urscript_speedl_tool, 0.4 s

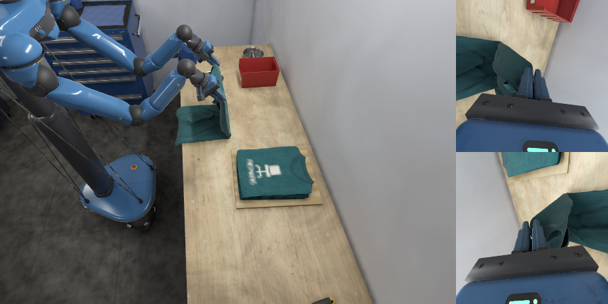R -5 810 883, 64 76 8, -76 65 -10, 9. L -38 809 1139, 64 76 8, 76 -65 10, 8. Base. Camera 1991, 2 81 58, 100 -3 0

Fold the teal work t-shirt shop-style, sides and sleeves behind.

speedl(in_tool([-0.001, -0.102, 0.066, -0.12, 0.00, 0.00]), a=5) # right
rq_move(231) # right
speedl(in_tool([0.001, 0.102, 0.067, 0.13, 0.00, 0.00]), a=5) # left
rq_move(238) # left
set_base([0.000, 0.000, 0.000])
